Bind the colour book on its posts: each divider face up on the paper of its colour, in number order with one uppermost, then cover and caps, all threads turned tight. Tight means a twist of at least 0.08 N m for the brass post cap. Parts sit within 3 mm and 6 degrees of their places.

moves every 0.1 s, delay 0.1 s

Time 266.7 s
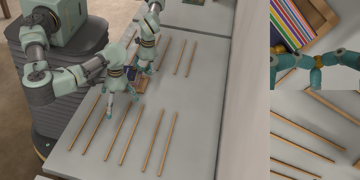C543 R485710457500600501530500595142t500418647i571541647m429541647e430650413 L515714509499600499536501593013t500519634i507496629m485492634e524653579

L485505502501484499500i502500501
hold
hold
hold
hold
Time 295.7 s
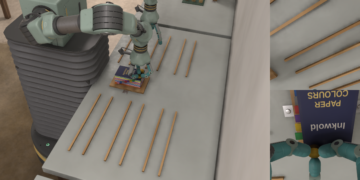C543 R510722510500600500577500563014t500484633i512508633m487507633e479620462 L522710577501600500529500596142t500583646i571459647m429459647e517650647

R499500499500523500500
R499500499500546500500
R499500498500566500500i495497496m504498498e501502500
R499500498500574500500
R499500498500577500500
R499500499500578500500
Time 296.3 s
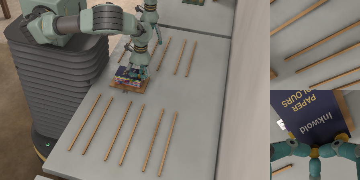C543 R510722509500600500599500514014t500484633i512508633m487507633e479621462 L522710577501600500529500596142t500583646i571459647m429459647e517650647

R499500499500578500500i494497496e501502500
R499500499500578500500
R499500499500578500500
R499500500500578500500
R499500500500578500500e501501501
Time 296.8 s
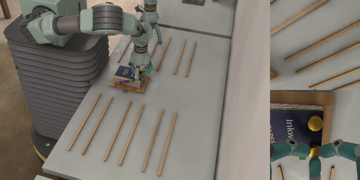C543 R510722509500600500553500416014t500484633i512508633m487507633e479621461 L522710577501600500529500596142t500583646i571459647m429459647e517650647

R499500500500578500500
R499500500500578500500
R499500500500578500500
R499500500500578500500
R499500500500578500500e501501501
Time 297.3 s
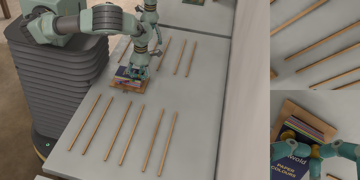C543 R510722509500600500454500411014t500484632i512508633m487508633e479621461 L522710577501600500529500596142t500583646i571459647m429459647e517650647

R499500500500578500500
R499500500500578500500
R500500500500578500500
R500500500500577500500
R500500500500577500500
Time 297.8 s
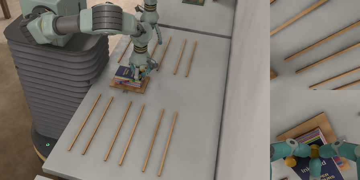C543 R510722509500600500401500484014t500484632i512508633m487508633e479621462 L522710577501600500529500596142t500583646i571459647m429459647e517650647

R500500499500578500500e502511494
R500500499500578500500
R500500499500578500500
R499500499500578500500
R499500499500578500500
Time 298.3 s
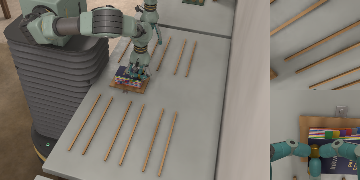C543 R510722509500600500436500577014t500484632i512508633m487508633e479623460 L522710577501600500529500596142t500583646i571459647m429459647e517650647

R499500499500578500500
R499500499500574500500e501505499
R499500499500555500500
hold
hold
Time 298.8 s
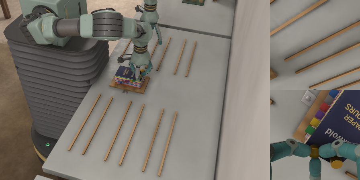C543 R510722509500600500534500594014t500484632i512508633m487508633e479624459 L522710577501600500529500596142t500583646i571459647m429459647e517650647

R499500499500504500500
hold
hold
hold
R499500499500494500500t500501499i497499498m502499499
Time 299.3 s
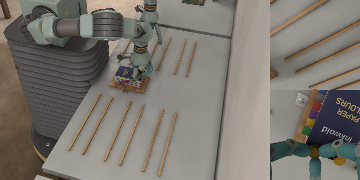C543 R510722509500600500541500591014t500484632i512508633m487508633e479624459 L522710577501600500529500596142t500583646i571459647m429459647e517650647

R499499499500485500500t500501500i499500500m501500500
R499499499500466500500t500498500i501501500m499501500
R499499499500447500500t500497500i503501500m497502500
R498500499500432500500t500495500i504502500m496503500
R498499499500425500500i504501500e501498503
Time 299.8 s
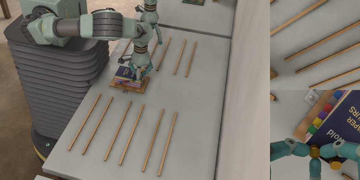C543 R510722509500600500505500600018t500482632i514509633m486509633e479624459 L522710577501600500529500596142t500583646i571459647m429459647e517650647

R498499500500423500500i503501500m497501500
R499498500500422500500
R499499500500422500500
R499499499500422499500i501500500
R499499499501423499500
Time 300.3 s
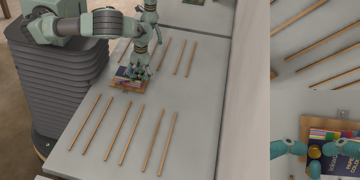C543 R510722509500600500412500547025t500479632i517511633m482510633e480623460 L522710577501600500529500596142t500583646i571459647m429459647e517650647

R499499499501423499500e500498502
R499499500500423500500
R499499500500422500500
R499498500500422500500
R498498500500422500500
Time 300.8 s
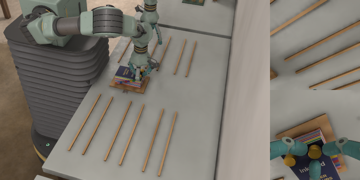C543 R510722509500600500409500458025t500479632i518510633m482510633e480622460 L522710577501600500529500596142t500583646i571459647m429459647e517650647

R498499500500422499500
R498499500500422499500
R499499500500422499500
R499499499500422500500
R499499499500422500500e501499502
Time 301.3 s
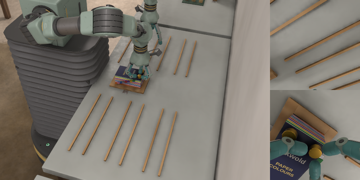C543 R510722509500600500501500400025t500479632i518510633m482510633e480622460 L522710577501600500529500596142t500583646i571459647m429459647e517650647

R499499499500422500500
R499499500500422500500
R499499500500423500500
R498499500500423500500
R498499499500423500500
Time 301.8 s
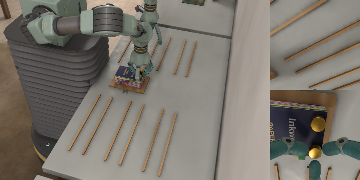C543 R510722509500600500587500450025t500479632i518510633m482510633e480622461 L522710577501600500529500596142t500583646i571459647m429459647e517650647

R498499499500422500500
R499499499500426500500
R499500500500445500500e501500502
R499499500500468500500
hold
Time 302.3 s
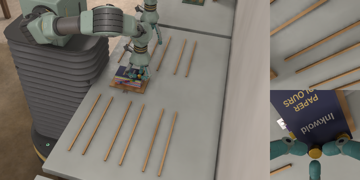C543 R510722509500600500595500530025t500479632i518510633m482510633e480622461 L522710577501600500529500596142t500583646i571459647m429459647e517650647

R499499499500496500500
R499499499
hold
hold
Rt500505500i496497500m504498500
hold
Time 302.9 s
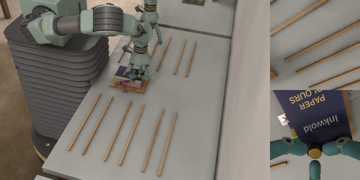C543 R510722509500600500593500537025t500479632i518510633m482510633e480621461 L522710577501600500529500596142t500583646i571459647m429459647e517650647

Rt500505500i496497500m504498500
Rt500504500i495497500m504497500
Rt500501500i499500500m504497500
Ri498499499m501499499
Rt500502498i496498497m504498497
Ri495497496m504498496
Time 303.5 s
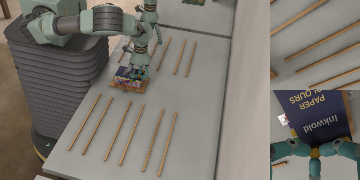C543 R510722509500600500593500537015t500485633i514508633m487507633e480621461 L522710577501600500529500596142t500583646i571459647m429459647e517650647

R498500500500512500500i496498497m504498497
R498499500500534500500m503499498
R498499500500556500500
R499499499500570500500i495498497m503498498
R499499499500575500500e501502500
R499499499500577500500
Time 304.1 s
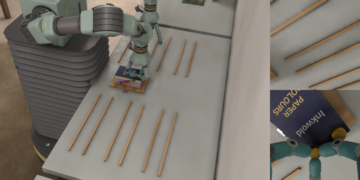C543 R510722509500600500600500492014t500485632i513507632m487508632e480622461 L522710577501600500529500596142t500583646i571459647m429459647e517650647

R499499499500578500500
R499499499500578500500
R499499499500578500500
R498499500500578500500e501502500
R498499500500578500500
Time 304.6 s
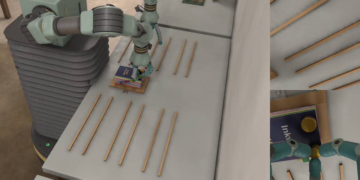C543 R510722509499600500545500410014t500485632i513507632m487507632e480622461 L522710577501600500529500596142t500583646i571459647m429459647e517650647

R498499500500578500500
R499499500500578500500
R499499500500578500500
R499499500500578500500e501502500
R499499500500578500500
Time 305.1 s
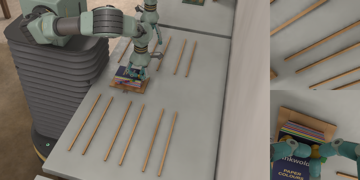C543 R510722509499600500445500416014t500485632i513507632m487508632e480623460 L522710577501600500529500596142t500583646i571459647m429459647e517650647

R499499499500578500500
R499499500500578500500
R499499499500578500500
R499499500500578500500
R499499499500578500500e501502501
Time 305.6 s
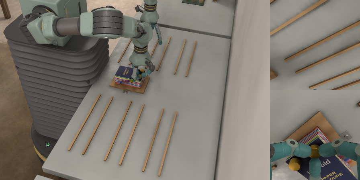C543 R510722509500600500401500515014t500485632i513507632m487508632e479623459 L522710577501600500529500596142t500583646i571459647m429459647e517650647

R499499500500578501500
R499499500500577501500
R499499500500578501500
R499499499500578500500
R499499499500578500500
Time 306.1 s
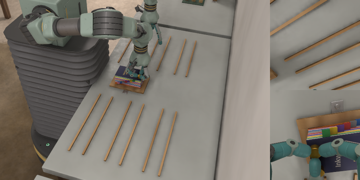C543 R510722509500600500463500593014t500485632i513507632m487508632e480624459 L522710577501600500529500596142t500583646i571459647m429459647e517650647

R499499499500565500500
R499499499500543500500e501502500
hold
hold
hold
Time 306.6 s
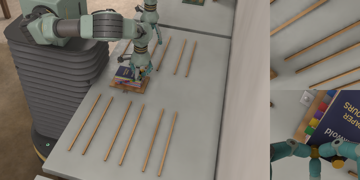C543 R510722509500600500529500596014t500485632i513507632m487508632e480625458 L522710577501600500529500596142t500583646i571459647m429459647e517650647

hold
R498499500500495500500i496498498m502498499
R498498500500486500500t500501500i499499500m501499500
R498498500500466500500t500499500i501500500m499500500
R499498499500447500500t500498500i502501500m498502500
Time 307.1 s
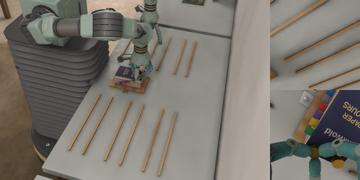C543 R510722509500600500523500597014t500485632i513507633m487507632e480624459 L522710577501600500529500596142t500583646i571459647m429459647e517650647

R499499499500432500500t500496500i504502500m497503500
R499499500500426499500t500496500i504503500
R499499500500423499500m497502500
R499499500500422499500m498501500e501498504
R499499500500422500500t500499500
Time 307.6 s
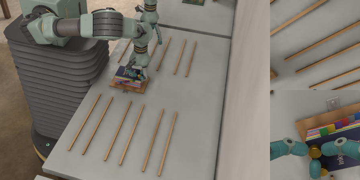C543 R510722509500600500447500585023t500480632i517509632m484510632e480624459 L522710577501600500529500596142t500583646i571459647m429459647e517650647

R498499500500422500500
R498499499500423500500
R499498499500423500500
R499499499500422500500
R499498499500422500500e501499502
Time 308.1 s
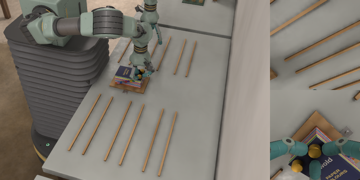C543 R510722509500600500400500498025t500480632i518510633m482510632e480623460 L522710577501600500529500596142t500583646i571459647m429459647e517650647

R499499500500422499500
R499499499500422499500
R499499500500422499500
R499499499500422500500
R499499500500422500500
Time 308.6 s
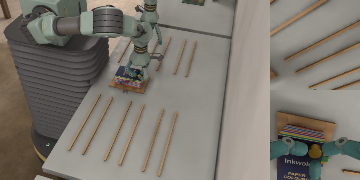C543 R510722509500600500451500413025t500480632i518510633m482510632e480622460 L522710577501600500529500596142t500583646i571459647m429459647e517650647

R498499500500422500500e500499502
R498499500500422500500
R498499500500423500500
R499498500500423500500
R499499499500423500500
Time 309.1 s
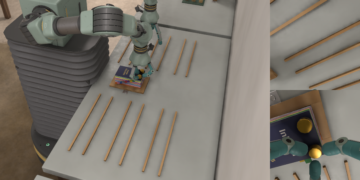C543 R510722509500600500551500414025t500480632i518510633m482510632e479622461 L522710577501600500529500596142t500583646i571459647m429459647e517650647

R499499499500422500500
R499499499500422500500
R499499500500422500500e501500502
R499499500500426500500
R499500500500445500500
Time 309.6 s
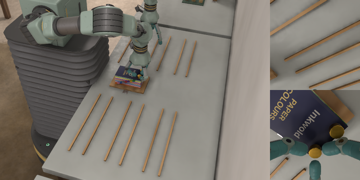C543 R510722509500600500600500500025t500480632i518510633m482510632e479622461 L522710577501600500529500596142t500583646i571459647m429459647e517650647

R498499499500468500500
hold
R498499499
hold
hold
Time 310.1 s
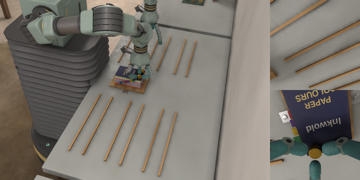C543 R510722509500600500589500546025t500480632i518510633m482510632e479622461 L522710577501600500529500596142t500583646i571459647m429459647e517650647

Rt500505500i496498500m504497500
hold
Ri496498500m504498500
Rt500504500i496497500m504498500
Ri496497500m502499500
Rt500499500i499500499m501500499
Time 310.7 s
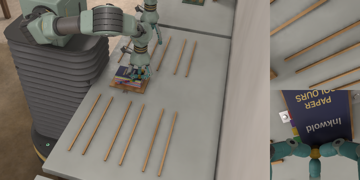C543 R510722509500600500589500546015t500485632i514508633m486508633e479622461 L522710577501600500529500596142t500583646i571459647m429459647e517650647

Rt500501498i497498497m504498497
Rt500502498i495497496m505497496
R499499499500512500500
R499499499500534500500
R499499499500556500500
R499499500500570500500e501501500
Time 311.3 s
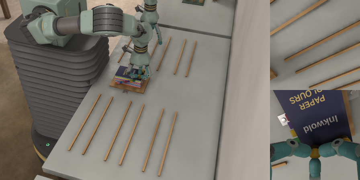C543 R510722509500600500598500522014t500485632i513507632m487508632e480622461 L522710577501600500529500596142t500583646i571459647m429459647e517650647

R499499500500575500500t500502499i496498498m504498498
R499499500500577500500i495498497
R499499499500578500500m505497497
R498499499500578500500t500503498i494498497
R498499499500578500500e501502500
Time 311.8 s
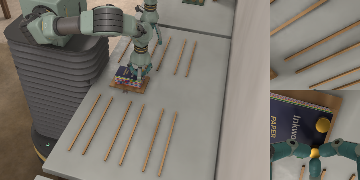C543 R510722509500600500570500428014t500485632i513507632m487508632e480622461 L522710577501600500529500596142t500583646i571459647m429459647e517650647

R498499500500578500500
R498499500500578500500
R498499500500578500500
R498499500500578500500
R499499500500578500500e501502500
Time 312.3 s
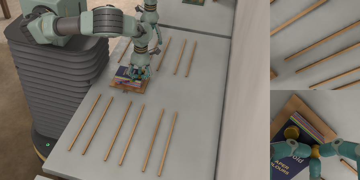C543 R510722509500600500484500401014t500485632i513507632m487508632e480622460 L522710577501600500529500596142t500583646i571459647m429459647e517650647

R499499500500578500500
R499499500500578500500
R499499500500577500500
R499499500500577500500
R499499500500578500500e501503500
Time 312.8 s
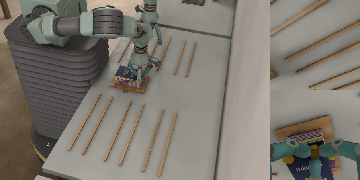C543 R510722509500600500407500464014t500485632i513507632m487508632e480623460 L522710577501600500529500596142t500583646i571459647m429459647e517650647

R499499500500578500500
R499499500500578500500
R499499500500578500500
R499499499500578500500
R499499499500578500500e501503499
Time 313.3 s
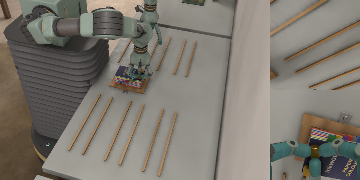C543 R510722509500600500428500570014t500485632i513507632m487508632e480624459 L522710577501600500529500596142t500583646i571459647m429459647e517650647

R499499499500578500500
R499499500500578500500
R499499500500565500500m505496496
R499499500501543500500
hold
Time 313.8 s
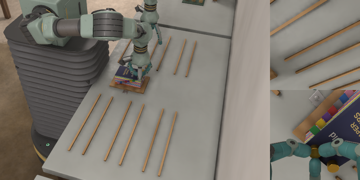C543 R510722509500600500514500599014t500485632i513507632m487508632e480625458 L522710577501600500529500596142t500583646i571459647m429459647e517650647

R499499499500508500500
hold
hold
hold
hold
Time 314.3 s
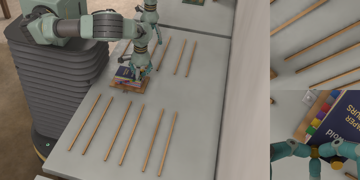C543 R510722509500600500520500598014t500485632i513507632m487508632e480625458 L522710577501600500529500596142t500583646i571459647m429459647e517650647

hold
R499498499500494500500t500501499i497499498m502498498
R499498499500485500500t500499500i499500500m501500500
R499498499500466500500t500498500i501501500m499501500
R499498500500447500500t500497500i503501500m497502500e500497503
R498499500501433500500t500496500i504502500m496502500
R498499500501426500500i504502500
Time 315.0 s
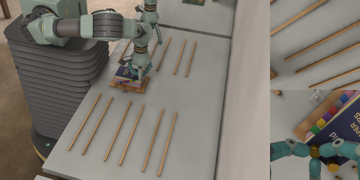C543 R510722509500600500484500599018t500482632i515508632m485509632e480624459 L522710577501600500529500596142t500583646i571459647m429459647e517650647

R498499500500423500500m498501500
R499499500500422499500t500499501e501498503
R499499500500422499500
R499499500500422499500
R499499499500423500500
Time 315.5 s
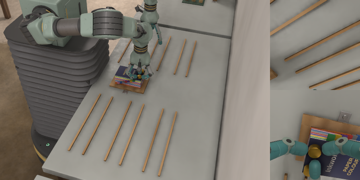C543 R510722509500600500412500547024t500480633i518510633m483510632e480623460 L522710577501600500529500596142t500583646i571459647m429459647e517650647

R499499499500423500500
R499499499500423500500
R499499499500422500500e501498502
R498499499500422499500
R499498499500422499500
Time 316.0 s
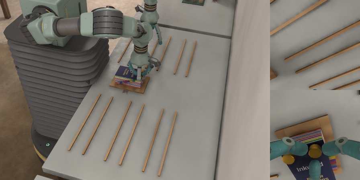C543 R510722509500600500420499440024t500480633i518510633m483510632e480622460 L522710577501600500529500596142t500583646i571459647m429459647e517650647

R498498500500422500500
R499499500500422500500
R499499500500422500500
R499499500501422500500
R499499500501422500500
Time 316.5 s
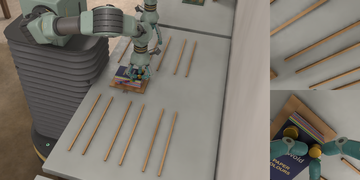C543 R510722509500600499511499401024t500480633i518510633m483510632e480622460 L522710577501600500529500596142t500583646i571459647m429459647e517650647

R499499500500422500500e500499501
R499499499500422499500
R499499499500422499500
R498499500500423500500
R498499500500423500500
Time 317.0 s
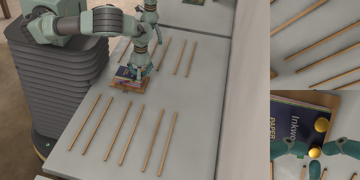C543 R510722509500600500587500451024t500480633i518510633m483510632e479622461 L522710577501600500529500596142t500583646i571459647m429459647e517650647

R498499500500423500500
R499499500500426500500e501500502
R499499499500445500500
R499499499500467500500
hold
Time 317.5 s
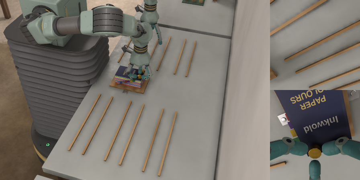C543 R510722509500600500587500550024t500480633i518510633m483510632e479622461 L522710577501600500529500596142t500583646i571459647m429459647e517650647

hold
hold
hold
Rt500506500i495498500m504498500
hold
Rm504498500
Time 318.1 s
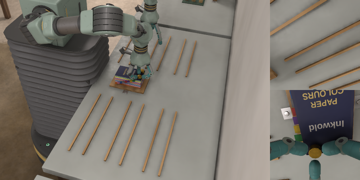C543 R510722509500600500583500556020t500483633i516509633m484509633e479622461 L522710577501600500529500596142t500583646i571459647m429459647e517650647

Rt500504500i496497500m504498500
Rt500499500i496497500m504498500
Rt500500499i499499499m501499499
Rt500503498i496498497m504498497
Rt500504497i495498496m505498496
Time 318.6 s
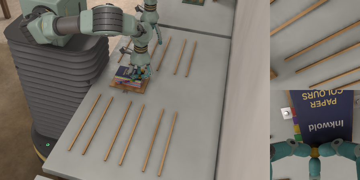C543 R510722509500600500583500556014t500485633i513507633m487507633e479621461 L522710577501600500529500596142t500583646i571459647m429459647e517650647

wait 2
R499500500500513500500i495497496
R499499500500535500500m505497496
R499499500500556500500
R499499500500570500500
R499499500500575500500e501501501
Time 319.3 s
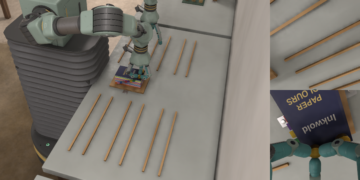C543 R510722509500600500599500513014t500485632i513507633m487508633e480622461 L522710577501600500529500596142t500583646i571459647m429459647e517650647

R499499500500577500500
R499499500500578500500
R499499500500578500500
R499499499500578500500
R498499499500578500500
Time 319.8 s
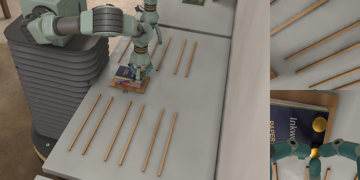C543 R510722509500600500570500428014t500485632i513507633m487508632e480622461 L522710577501600500529500596142t500583646i571459647m429459647e517650647

R498499499500578500500e501501500
R498499500500578500500
R499499500500578500500
R499499500500578500500
R499499499500578500500
